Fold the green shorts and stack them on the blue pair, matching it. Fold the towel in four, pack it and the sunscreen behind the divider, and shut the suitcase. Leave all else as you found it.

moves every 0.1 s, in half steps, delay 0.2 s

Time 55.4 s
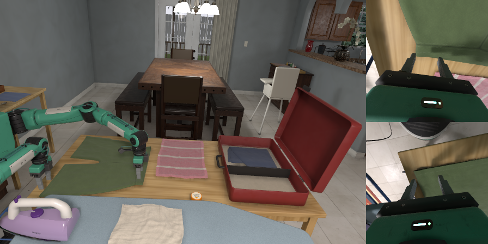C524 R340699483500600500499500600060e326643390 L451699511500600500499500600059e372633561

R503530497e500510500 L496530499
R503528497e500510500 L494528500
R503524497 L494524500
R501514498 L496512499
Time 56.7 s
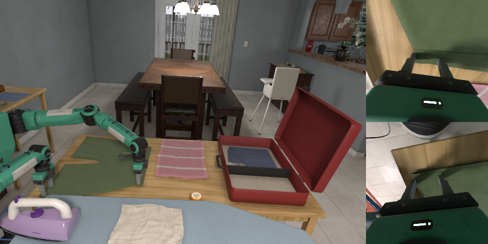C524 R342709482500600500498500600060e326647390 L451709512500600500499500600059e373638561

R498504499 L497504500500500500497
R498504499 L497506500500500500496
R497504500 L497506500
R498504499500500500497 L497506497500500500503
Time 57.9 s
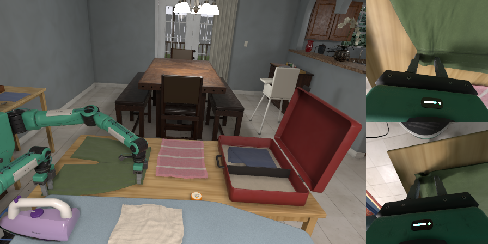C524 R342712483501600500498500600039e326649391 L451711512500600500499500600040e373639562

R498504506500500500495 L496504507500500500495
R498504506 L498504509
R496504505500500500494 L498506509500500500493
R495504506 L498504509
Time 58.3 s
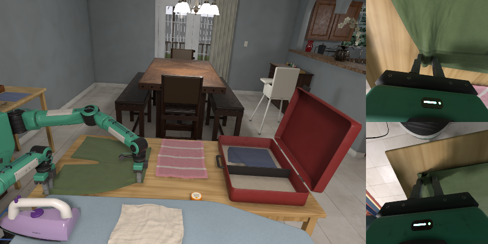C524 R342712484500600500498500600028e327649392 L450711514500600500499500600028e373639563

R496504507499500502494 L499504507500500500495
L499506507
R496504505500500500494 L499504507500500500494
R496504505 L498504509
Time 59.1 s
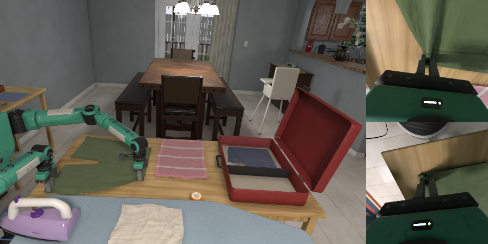C524 R342711487501600500499500600011e328649394 L450711516500600499499501600010e372639565

R498504506500498500495 L499506510
R496504505500498500495
R496504502500500500495
hold
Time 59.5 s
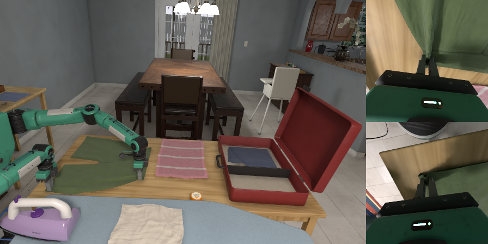C524 R342711488500600500499500600010e328649396 L451711517501600499499501600009e372639566

hold
hold
R496490502502498501500 L499494504502496501500
R497474503502494501500 L499482507502492501500
R500458506502492501500 L502468507502490501500
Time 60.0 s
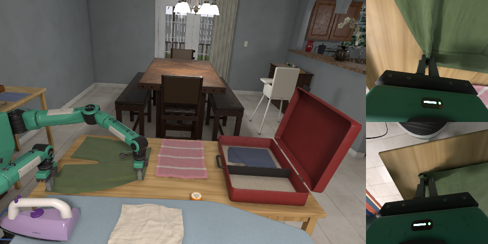C524 R342711488501600500499500600010e328649396 L451711517501600499499501600009e372639566

R501448508500492500500 L502460507500490500500
R501446508497490500500 L500460506498488499500
R501450508497490500500 L501464508496488499500
R503450513496488499500 L502468510496488499500
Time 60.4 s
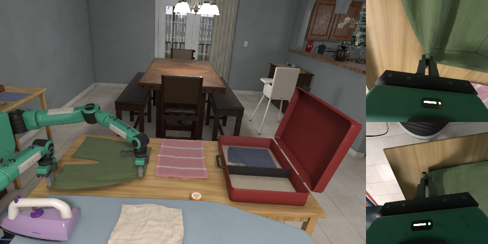C524 R342704489500600500494500600009e329645397 L451706519499600500493500600009e372637566

R504450517493488499500 L505468512494488498500
R506450518493486499500 L505470512494488498500
R506452521493486499500 L506472515493488499500
R505458519494488498500 L504478514496490499500
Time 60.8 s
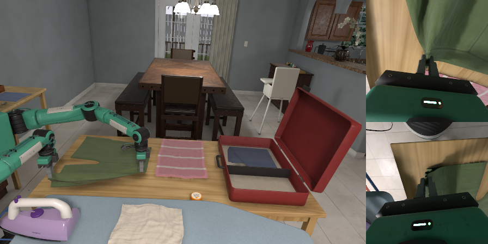C524 R343693492500600497485503599009e330639401 L452699521500600497484503599009e371635569

R504468517496492499500 L504482511496492499500e498492499
R501480508497496500500 L502488507e500494494
R499492502 Le500502494
hold
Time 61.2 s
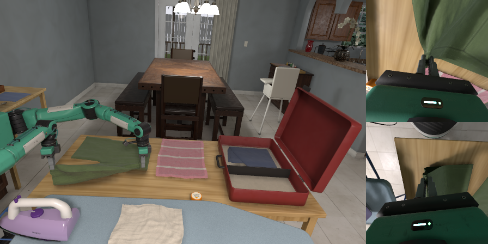C524 R345685496501600492477508597008e331633408 L454695524501600492477508597009e370633572

hold
hold
hold
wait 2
B498503498
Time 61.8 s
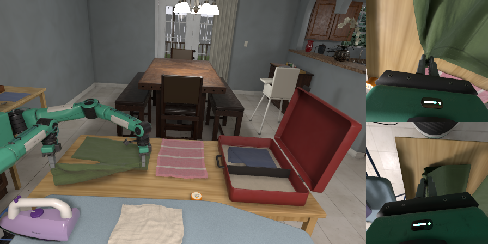C524 R345684497501600492476508597008e331633409 L454694525501600492476508597009e370632572

B495509496
B491515492
B487522489
B484528486
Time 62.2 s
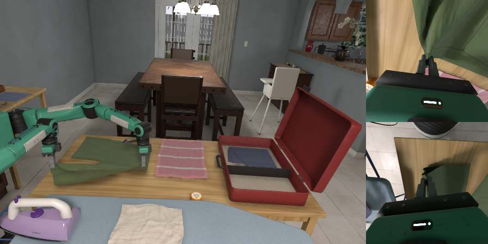C524 R345684498501600492477508597008e330633410 L454694525501600492477508597009e370632573

B481533483
B478538480
B475544478
B472549476
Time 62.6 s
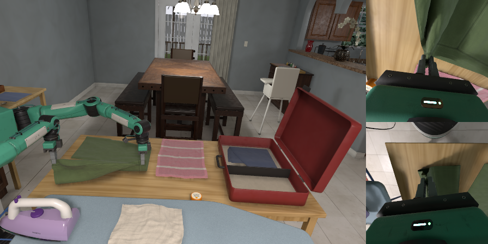C524 R342684508501600492481508598008e324633419 L452694530501600492481508598009e370632581

B470552474
L497498500 B468555472
B467558470
B466561469
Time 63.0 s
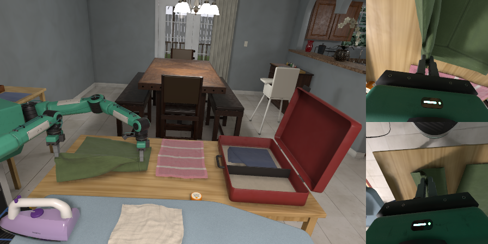C524 R338684524500600492489508599008e314633436 L449694538500600492489508599009e372632594

B465563468
B464564468
B463565468
B464564468
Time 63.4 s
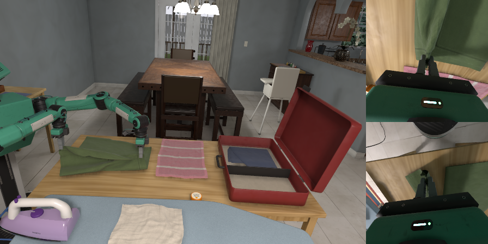C524 R334684547499600492499508600008e300633464 L447694549499600492499508600009e376633614

B465562468
B466560469
B466559470
B468556472
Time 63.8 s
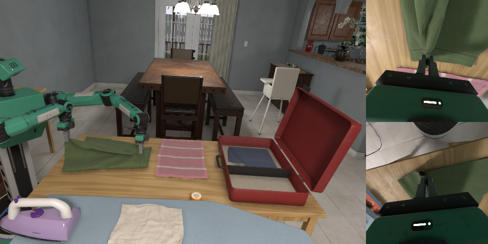C524 R333684565498600492507508599008e294633483 L446694558499600492507508599009e380632627

B470553474
B473548476
B475544477
B478538480
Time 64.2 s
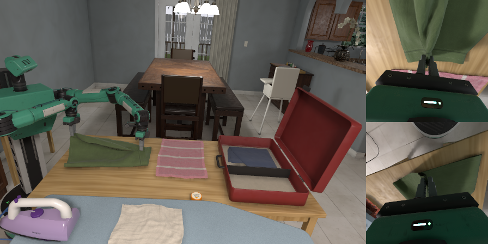C524 R334684584498600492516508598008e287633506 L445694568498600492515508598009e385632642

B481533483
B484528486
B487522489
B491515492
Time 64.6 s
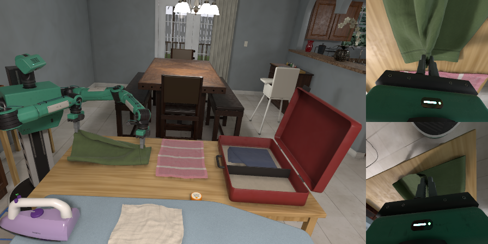C524 R335684596497600492521508597008e284633522 L445694573498600492521508597009e390633651

B495509495
hold
hold
hold
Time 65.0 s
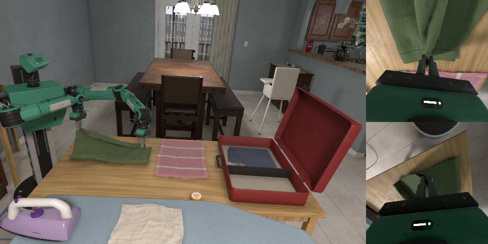C524 R336684601497600492523508597008e283633528 L445694575498600492523508597009e392632656

hold
hold
hold
hold
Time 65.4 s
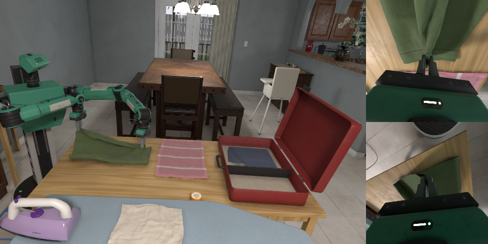C524 R336684601497600492523508597008e283633529 L445694575498600492523508597009e393632656

R500504506497498500500 L499500504497498500500
R505510512492494501500 L502502510492494501500
R507516519489490501500 L507506514489490501500
R509520523486490501500 L508508515486490501500
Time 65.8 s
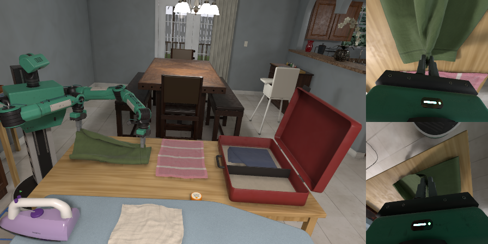C524 R336685601497600491522510597008e284633529 L446695576497600491522509597009e393633656

R509524521486488501500 L508512515485490503500
R509524521486488501500 L507512514485488503500
R507526519486490501500 L505512512485488503500
R506528518484490500500 L505512512486490501500
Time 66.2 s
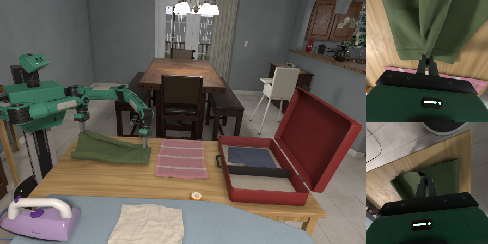C524 R339690606497598481514520597008e289632537 L448697579497598480514520597009e395635664

R506532515484490500500 L505514512484490500500
R504534514484490500500 L504514511483490501500
R504536514483490501500 L502516510483490501500
R503536513483490501500 L504518508484490500500
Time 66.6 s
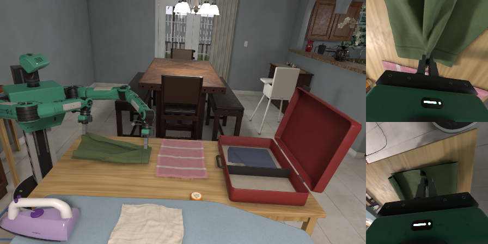C524 R341698610498595468506532595008e295633547 L450701582498595468506532594009e396639675

R502532510487492500500 L502516507487492500500
R500526506490494499500 L499510504489494501500
R499514502 L499504502
hold
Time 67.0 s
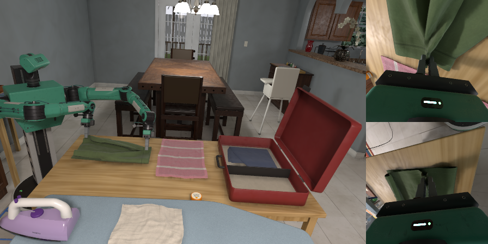C524 R342704612500591459500541591008e298634553 L451705583500591459500541591009e397641680

hold
hold
hold
R499500502500498500517 L499498502500500500516
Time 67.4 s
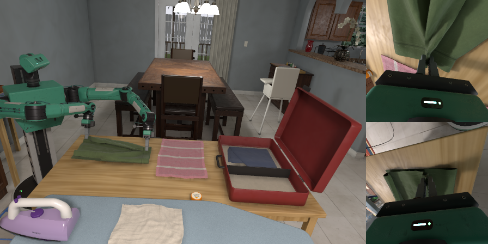C524 R342705612500591458500542591008e299635554 L451705583500591458499542591009e397643682

hold
R497498500
L496496499
R497498500500500500520 L496496499500500497520
R497498500
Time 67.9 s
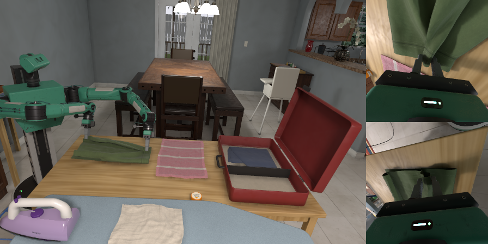C524 R342706612501591458499542591025e299635554 L451706583500591458499542591025e397643682

L496498502500500500500
hold
R496494505 L498492506
R497486516 L497482516
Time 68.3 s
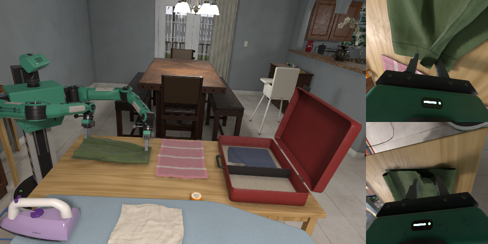C524 R342706612500591458499542591045e299635554 L451706583501591458500542591045e397642682

R498474522501500498503e504486514 L498470527503500500503e498482512
R499466517507500498500e497484500 L497462534508500499500
R498460509511500499504 L493456533511500499504
R499458502516500500500 L492454535514500499500
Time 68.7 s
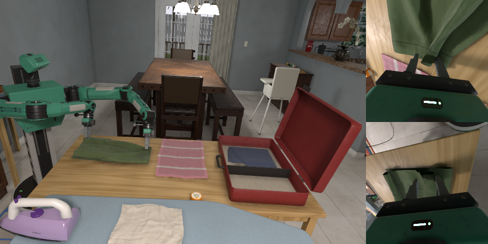C524 R342703615501591458499542591047e300634556 L451703586500591458499542591048e397641685

R500456503516500500503 L490454536516498500503
R502452501516500500500 L489452535517498501500
R504450501516500500504 L490450534517500499503
R507448498516500500500e487482481 L488450529517500499500
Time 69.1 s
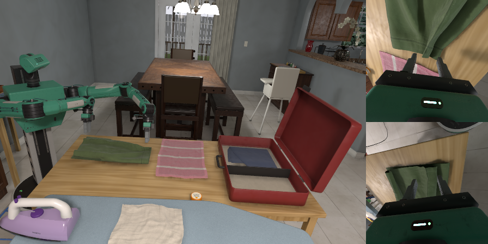C524 R342694616501595467499533595054e297631552 L450694594501594467499533594055e396635688

R509450495516500500500e486470486 L487452525516500500500
R511454493513500500500e487478487 L488456521513500500500
R507466495508500499500 L490468515508500499500
R501482498 L494484508
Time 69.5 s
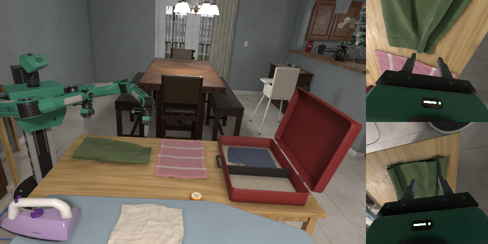C524 R344684616500598479499521598058e294627548 L448684600501598479499521598058e395629689

R500494500500500500503 L496492502503500500503
R498500499500500500500
R497500500
hold
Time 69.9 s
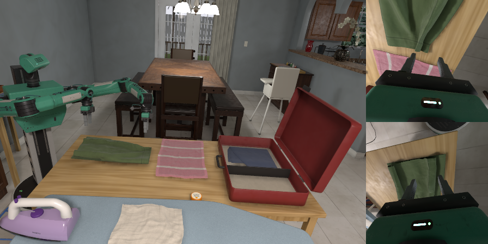C524 R346679615500598482499518598061e293626547 L447679602501598483499517598061e394627689

hold
hold
R504508485503500500497 L476506491502500501500
R510520472506500500500 L456514478504502501497e500496487
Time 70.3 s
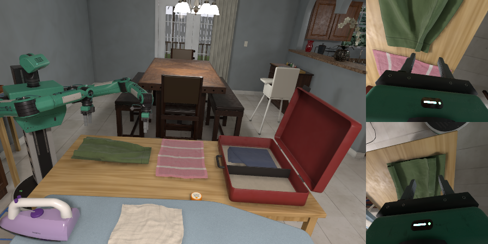C524 R346680615500598482499518598061e293626547 L447679602501599483499517599061e394627689

R514530462508500499500 L442522470506502500500e501496483
R517538462510500501500 L436528467508500499497e501498477
R518542463510500501500 L436538470510500501500e502502473
R516544469510500501497 L442542472509500502500e502502470
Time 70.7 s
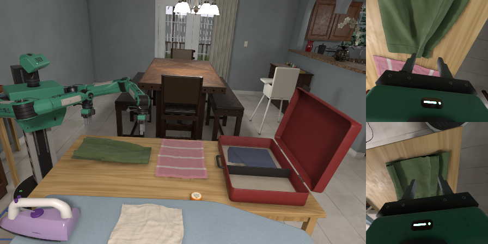C524 R348684610501599486499514599058e292629542 L440682598501599485500515599058e394626688

R513546472508500499500 L447544476507500501500e503508471
R511548478508500499500 L450546479508500499500
R508550481508502499500 L453550481508500499500
R506550484508500499500 L460554485507500501500
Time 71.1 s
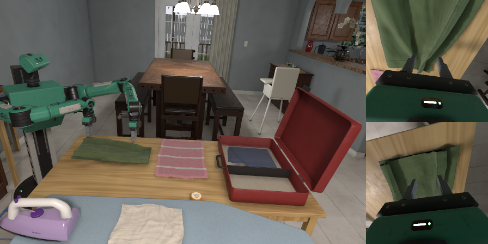C524 R352693603500600493499507600055e290637537 L428692592500600492499508600056e394626683

R505546488506500500500 L468552489506500502500
R502538494506500500500 L477544494504500501500
R501522498 L487524497503500500500
R498506499 L493506499
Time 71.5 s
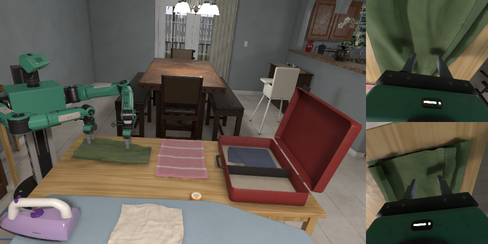C524 R354704600500600499499501600055e288645533 L420703588500600498499502600056e395630678

hold
hold
R497498500
hold
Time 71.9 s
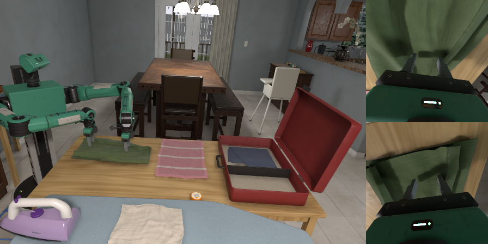C524 R355707599500600501499499600055e288648533 L418707588500600500499500600056e395631676

R497500500 L497498500
L497500500
R497500500
L497500500
R497500500 L497500500
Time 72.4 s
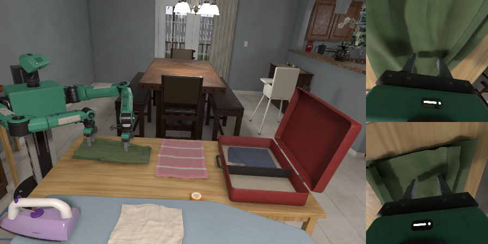C524 R355708599500600500499500600055e288648533 L418707588500600499499501600056e395631676

R497500500 L497500500
L497500500
R498500506 L497500503
R498500512 L498500509
